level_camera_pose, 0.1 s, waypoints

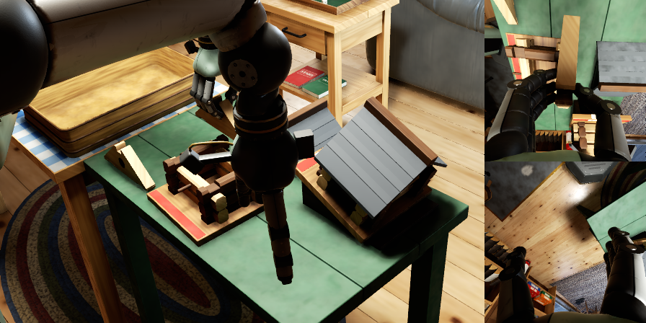R -16 520 602, 0 100 0, -16 0 99, 126, tips 0 -75 145, 23 74 147, 0 74 147, -23 74 147. L -116 682 1212, -1 100 0, 80 1 60, 21, tips 0 19 144, 23 -19 146, 0 -19 146, -23 -19 146. Base. Camera 1680, -6 57 82, 99 10 0
R496630400500600500484500599126t500500500i500500500m500500500r500500500 L471671553499600500580501560021t500500500i500500500m500500500r500500500 B500500500

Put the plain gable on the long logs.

L474674544499600500577501564006t500484494i500509497m500508498r500510497
